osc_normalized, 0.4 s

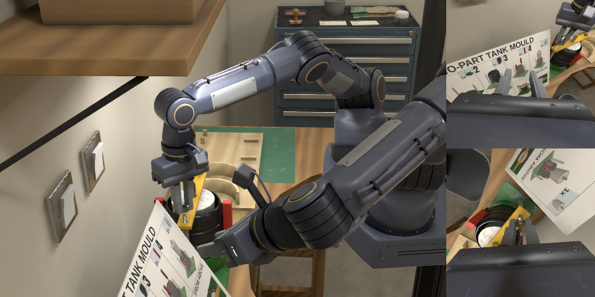R 529 165 1024, 0 0 -100, 82 57 0, 16. L 468 445 1128, 61 -55 -57, -67 -74 0, 34. Base. Camera 470 1160 1662, -3 -89 -45, -100 5 -3

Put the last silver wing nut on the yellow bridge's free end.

[0.002, 0.001, -0.063, 0.000, 0.000, 0.000, 1.00, 0.000, 0.000, 0.000, 0.000, 0.000, 0.000, 0.38, 0.000, 0.000, 0.000]
